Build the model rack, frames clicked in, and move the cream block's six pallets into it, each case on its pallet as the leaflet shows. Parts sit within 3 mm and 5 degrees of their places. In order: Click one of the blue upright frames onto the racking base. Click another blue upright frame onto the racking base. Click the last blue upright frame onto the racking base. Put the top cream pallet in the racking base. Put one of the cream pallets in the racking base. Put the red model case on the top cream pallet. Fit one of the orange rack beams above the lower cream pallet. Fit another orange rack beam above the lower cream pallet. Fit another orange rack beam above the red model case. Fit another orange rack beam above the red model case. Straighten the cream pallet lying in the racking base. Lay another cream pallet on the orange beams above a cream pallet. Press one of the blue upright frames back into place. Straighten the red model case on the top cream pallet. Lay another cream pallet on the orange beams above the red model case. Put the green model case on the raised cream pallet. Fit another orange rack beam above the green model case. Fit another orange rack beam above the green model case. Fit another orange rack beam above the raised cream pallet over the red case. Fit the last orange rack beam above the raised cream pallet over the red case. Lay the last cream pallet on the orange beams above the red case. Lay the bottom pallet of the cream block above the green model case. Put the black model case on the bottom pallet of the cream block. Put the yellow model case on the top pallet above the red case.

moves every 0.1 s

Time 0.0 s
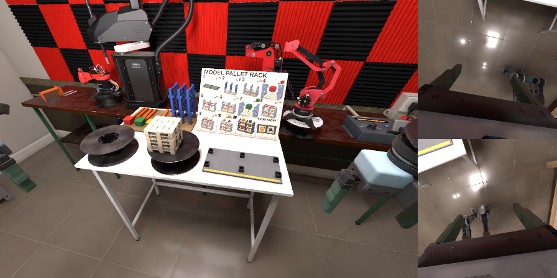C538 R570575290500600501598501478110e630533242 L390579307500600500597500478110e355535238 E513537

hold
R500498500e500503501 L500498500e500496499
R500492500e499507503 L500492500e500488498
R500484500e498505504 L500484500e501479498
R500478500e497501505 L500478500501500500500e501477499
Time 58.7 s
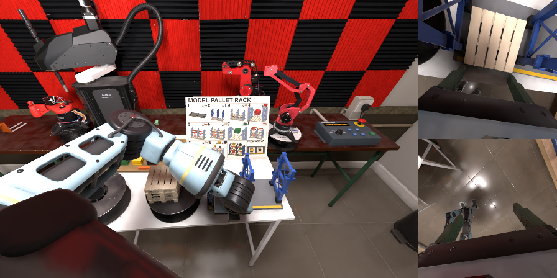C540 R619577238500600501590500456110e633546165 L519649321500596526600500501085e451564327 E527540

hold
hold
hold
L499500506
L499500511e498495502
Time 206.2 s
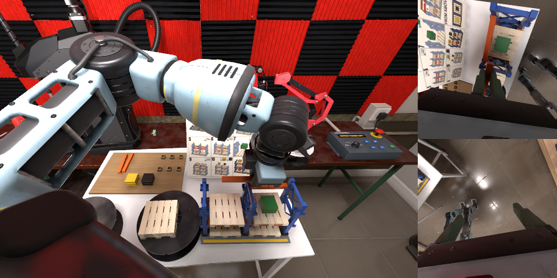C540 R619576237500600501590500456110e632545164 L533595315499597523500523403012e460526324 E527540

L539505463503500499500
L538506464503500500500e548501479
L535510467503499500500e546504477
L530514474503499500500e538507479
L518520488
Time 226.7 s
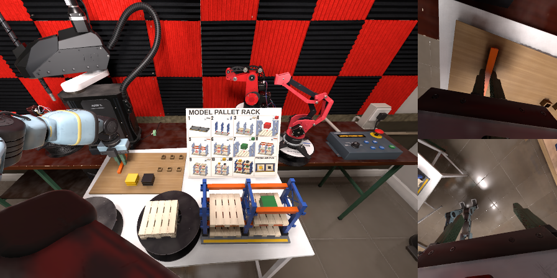C540 R619576237500600501590500456110e633545164 L400648377499600499600501510012e388555311 E527540

L512469491501506501500
L523469482501510502500
L532472475501514502500
L537477471502516502500
L540479470502517502500
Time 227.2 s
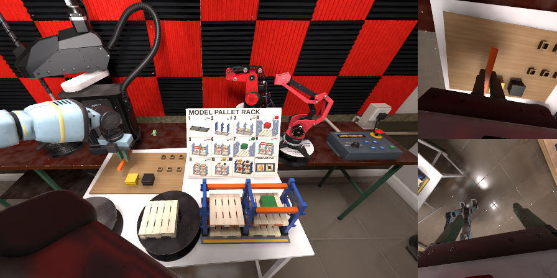C540 R619576237500600501590500456110e632545164 L413632368496600503599505490012e379549303 E527540

L540479470502517502500
L540479469501517503500e498492499
L540479469501517503500
L540479470502517502500
L540480470502517502500
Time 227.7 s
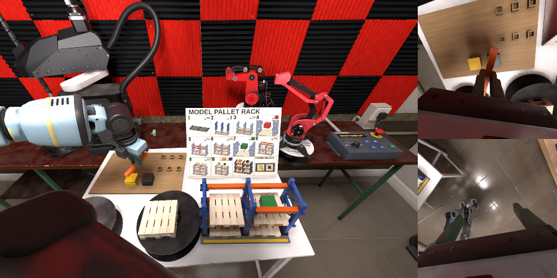C540 R619575237500600501590500456110e632545164 L435620351493599509591510459012e378546301 E527540

L540480469502518502500
L540480469502518502500
L540480469502517503500
L540480469502517503500e524484520
L540480468502517502500
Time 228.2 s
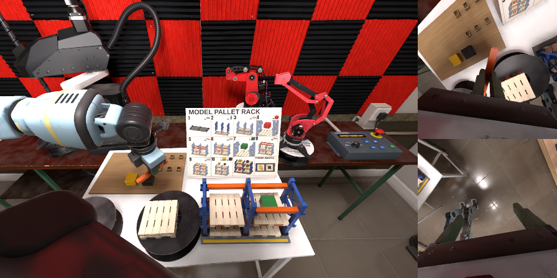C540 R619576237500600501590500456110e633545164 L457609334492598517572517432012e386541309 E527540

L540480468501517502500
L540481468501517503500
L541481469502517503500
L542484469503517502500e549479519
L543487468502517502500e553480517
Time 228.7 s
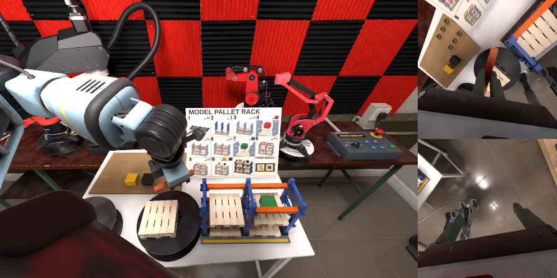C540 R619576237500600501590500456110e633545164 L479599317494597523546524414012e408531321 E527540

L544492468502518502500e558484514
L545497469502518503500e562488511
L546500471502517502500e564490505
L546503471502517502500
L543508474502516502500
